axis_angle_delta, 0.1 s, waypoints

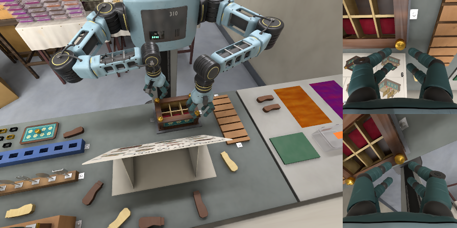R 319 -81 121, -9 5 -100, -45 -89 -1, 31, tips 18 -23 131, 19 24 131, -19 24 131, -19 -24 131. L 467 78 121, 10 -1 -99, 4 100 0, 31, tips 19 24 131, 19 -23 131, -19 -24 132, -19 23 131. Base. Camera 840 -119 691, -56 11 -82, 20 98 -1

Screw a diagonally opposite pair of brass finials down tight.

right position: -0.1 -0.1 -1.6; rotation: 0.00 0.01 1.00 6.4; gripper: 3.1; thumb: 0.0 0.0 0.0; index: 0.0 0.1 0.0; middle: 0.0 0.0 0.0; ring: 0.0 0.0 0.0
left position: -0.1 0.1 -1.7; rotation: 0.00 0.02 1.00 3.5; index: 0.0 0.0 0.0; middle: 0.0 0.0 -0.1; ring: 0.0 0.0 0.0
base: 0.0 0.0 0.0
